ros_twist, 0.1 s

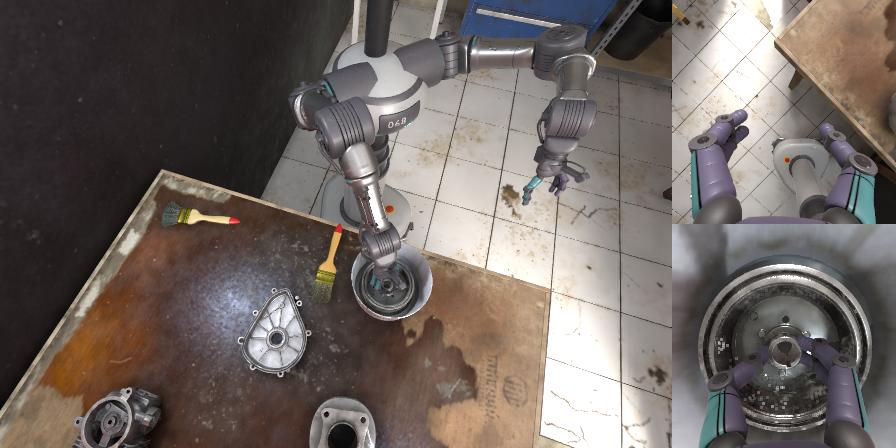R 427 -187 34, 30 5 -95, 17 -99 0, 19, tips 0 -16 95, 8 15 96, -8 15 96. L 431 149 193, 38 -3 -93, -8 -100 0, 59, tips 0 35 96, 8 -35 97, -8 -34 97. Camera 556 -371 796, -38 17 -91, 44 90 -1

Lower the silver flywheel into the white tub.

right_twist: {linear: {x: 0.010, y: 0.000, z: -0.006}, angular: {x: 0.00, y: 0.00, z: 0.00}}
right_gripper: {position: 0.005}
right_thumb: {thumb_x: 0.000, thumb_y: -0.170, thumb_z: 0.130}
right_index: {index_x: 0.000, index_y: 0.160, index_z: 0.110}
right_middle: {middle_x: 0.000, middle_y: 0.160, middle_z: 0.100}
left_twist: {linear: {x: 0.000, y: 0.000, z: 0.000}, angular: {x: 0.00, y: 0.00, z: 0.00}}
left_gripper: {position: 0.059}
left_thumb: {thumb_x: 0.000, thumb_y: 0.000, thumb_z: 0.000}
left_index: {index_x: 0.000, index_y: 0.000, index_z: 0.000}
left_middle: {middle_x: 0.000, middle_y: 0.000, middle_z: 0.000}
